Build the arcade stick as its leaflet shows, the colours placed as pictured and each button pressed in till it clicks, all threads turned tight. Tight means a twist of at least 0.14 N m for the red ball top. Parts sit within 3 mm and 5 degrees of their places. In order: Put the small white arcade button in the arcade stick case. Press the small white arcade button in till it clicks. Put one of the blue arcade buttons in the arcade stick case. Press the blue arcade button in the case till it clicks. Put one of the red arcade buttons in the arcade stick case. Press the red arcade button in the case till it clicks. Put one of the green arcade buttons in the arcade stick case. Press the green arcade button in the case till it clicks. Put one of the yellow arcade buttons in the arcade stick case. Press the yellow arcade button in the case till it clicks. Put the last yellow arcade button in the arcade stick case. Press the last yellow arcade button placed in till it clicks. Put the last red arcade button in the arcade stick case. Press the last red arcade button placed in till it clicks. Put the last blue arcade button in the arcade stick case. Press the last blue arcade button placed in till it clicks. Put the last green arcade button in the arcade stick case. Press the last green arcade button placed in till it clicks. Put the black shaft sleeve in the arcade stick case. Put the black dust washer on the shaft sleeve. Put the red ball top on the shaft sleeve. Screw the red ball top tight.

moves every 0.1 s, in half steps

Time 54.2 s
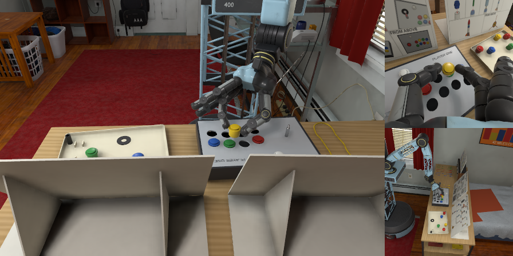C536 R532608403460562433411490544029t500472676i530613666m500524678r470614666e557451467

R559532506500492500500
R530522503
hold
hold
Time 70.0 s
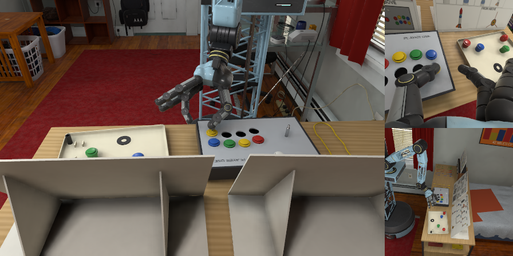C536 R508614418473564428404487524042t500467676i530625657m500532678r470625657e528455466

Rt500499500e505504497
Rt500498500
hold
R498514501t500498501
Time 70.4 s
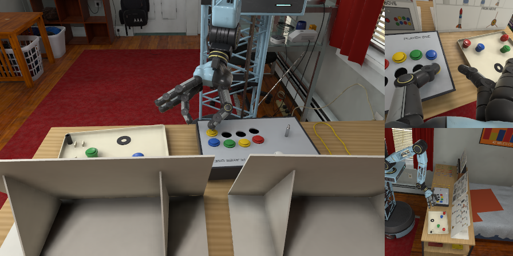C536 R508614418474564428404488524042t500467675i530625657m500532678r470625657e527455466

R496496500
R495478498504502504500
R490468489504510500500t500499501
R489468483504520494500t500501500
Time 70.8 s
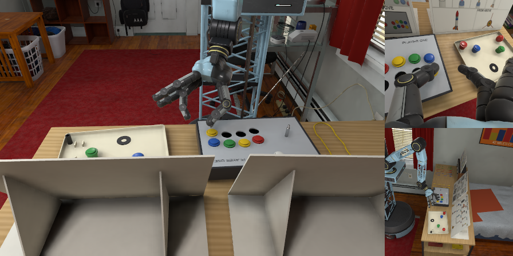C536 R506609417470566431405487529044t500465676i530625657m500532678r470625657e529450470

R481476476504528489500t500501500
R477484471504532487500
R474486471506534486500
R474490471506534486500
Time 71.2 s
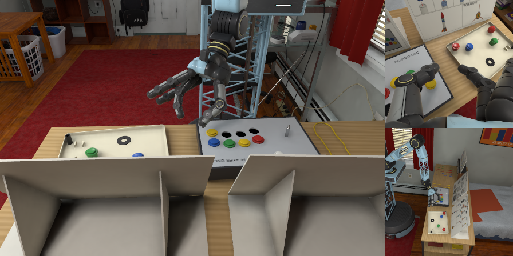C536 R501606411462571441413495550044t500465676i530625657m500532678r470625657e532445474

R472490467506534486500
R471494465506534486500
R469496464506534486500
R469500464506534486500
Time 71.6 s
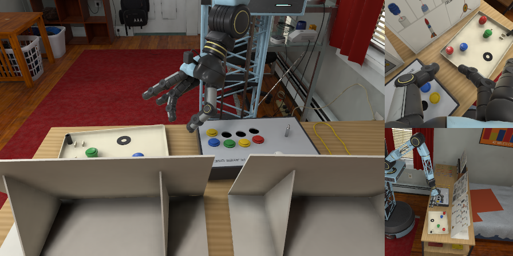C536 R495604404457578454428502570044t500465676i530625657m500532678r470625657e538443474

R470504468504532487500
R477506471504530487500e585520478
R481508480504524489500e596524477
R488506486504518494500e588526478
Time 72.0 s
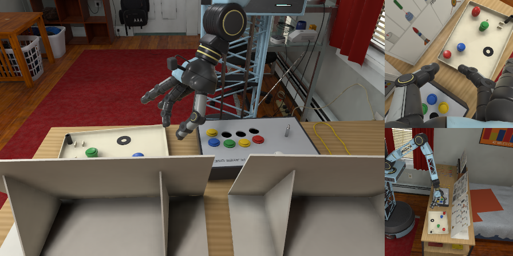C536 R490605399457583465444506582044t500465676i530625657m500532678r470625657e551447470

R489508487503514496500e584530480
R489514487502512495500e602546476
R492512488502512495500e623562474
R491508487502514495500e630576473
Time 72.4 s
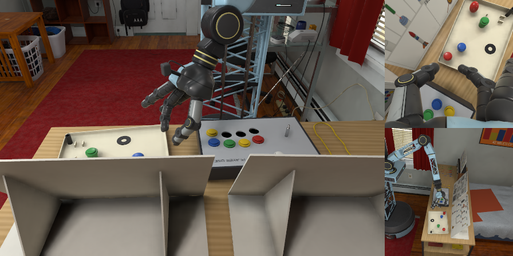C536 R488607396458585470451507587044t500465676i530625657m500532678r470625657e568456464

R482510487504522494500e626596470
R485516479503524492500e592596470
R480526479504528489500e558594469
R475530477504532487500e529592465
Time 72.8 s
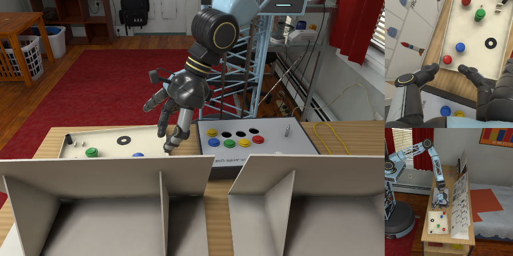C536 R484610392460589480470508595044t500465676i530625657m500532678r470625657e587476457

R477536476506532486500e510588466
R477538476504532487500
R480532483504526489500
R487524487503518492500
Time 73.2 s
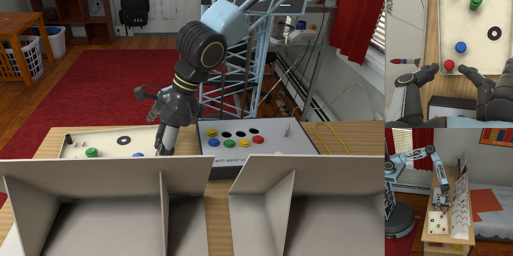C536 R480617388465593492491505599044t500465676i530625657m500532678r470625657e587493450

R493514495502510495500
R497506499
hold
hold
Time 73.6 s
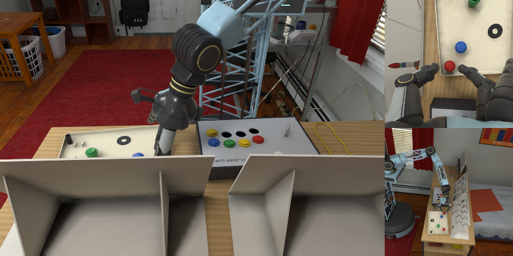C536 R480618388466594493494505600044t500465676i530625657m500532678r470625657e585496449

hold
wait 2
R498518501
R497534504
R497542504
